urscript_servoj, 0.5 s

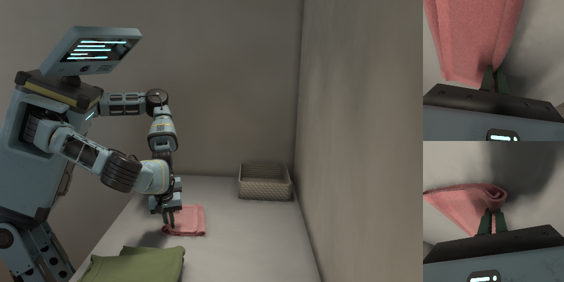R joints 94 39 -101 111 63 -56 -13, 443 -98 21, 16 31 -94, -99 1 -17, 9. L joints 117 13 -128 103 -103 59 5, 443 75 20, 16 9 -98, -99 2 -16, 8. Torso joints 453. Base. Camera 463 -1852 682, 7 98 -20, 100 -6 3
servoj([1.6362, 0.6890, -1.7566, 1.9416, 1.1082, -0.9700, -0.2278]) # right
rq_move(234) # right
servoj([2.0454, 0.2193, -2.2274, 1.8012, -1.7951, 1.0285, 0.0818]) # left
rq_move(237) # left
set_torso([0.453])
set_base([0.000, 0.000, 0.0000])

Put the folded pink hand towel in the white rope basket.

servoj([1.6597, 0.6926, -1.7419, 1.9466, 1.1411, -0.9922, -0.2382]) # right
rq_move(241) # right
servoj([2.0679, 0.2313, -2.2139, 1.8081, -1.7736, 1.0398, 0.0621]) # left
rq_move(244) # left
set_base([0.000, 0.000, -0.0001])
